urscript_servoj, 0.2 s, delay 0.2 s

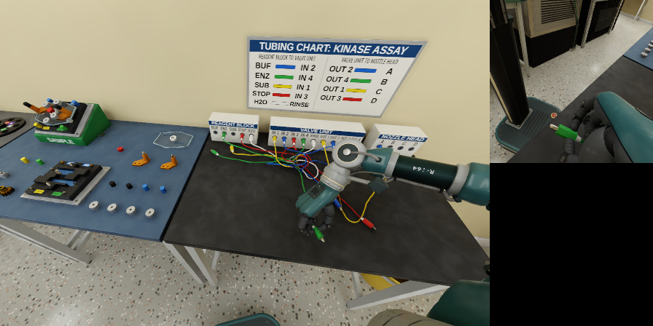R joints 107 81 -123 118 -54 76 123, 289 -243 54, -43 -7 -90, -4 100 -6, 2, tips 19 34 107, 20 57 107, 6 45 63, -10 43 56, -22 42 51. Torso joints 660. Base. Head -12 46. Camera 131 -21 532, 68 -14 -72, -20 -98 0
servoj([1.8636, 1.4160, -2.1466, 2.0602, -0.9355, 1.3273, 2.1469])
rq_move(250)
set_thumb([0.019, 0.034, 0.107])
set_index([0.020, 0.057, 0.107])
set_middle([0.006, 0.045, 0.063])
set_ring([-0.010, 0.043, 0.056])
set_little([-0.022, 0.042, 0.051])
set_torso([0.660])
set_base([0.000, 0.000, 0.0000])
set_head([-0.2021, 0.8043])

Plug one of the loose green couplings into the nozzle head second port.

servoj([1.8628, 1.4452, -2.1442, 2.1003, -0.9546, 1.3239, 2.1642])
rq_move(255)
set_thumb([0.019, 0.044, 0.103])
set_index([0.021, 0.049, 0.102])
set_ring([-0.011, 0.043, 0.055])
set_little([-0.022, 0.041, 0.051])
set_base([0.000, 0.000, -0.0003])
